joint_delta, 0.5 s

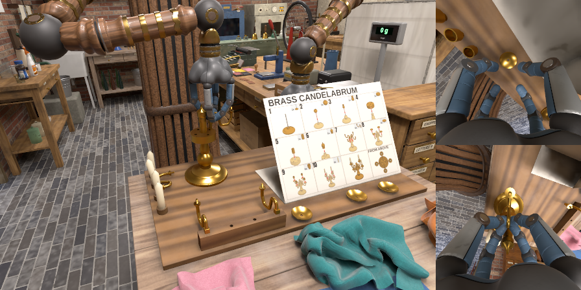R joints 33 61 -98 119 62 -98 114, 497 -13 217, -1 -1 -100, 88 -48 -1, 7, tips 0 -13 177, 11 1 176, 3 13 177, -13 -4 176. L joints 59 85 -132 120 61 -57 -102, 482 303 100, 0 0 -100, 99 13 0, 64, tips 0 41 179, 42 0 179, 0 -42 179, -41 0 179. Torso joints 562. Base. Camera 1278 -249 515, -86 27 -44, 32 95 -4

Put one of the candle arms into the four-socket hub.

R507499498500500502494493t500507496i490500494m497487493r510504495 L500500500500500500500501t500500500i501500499m500500500r500500500
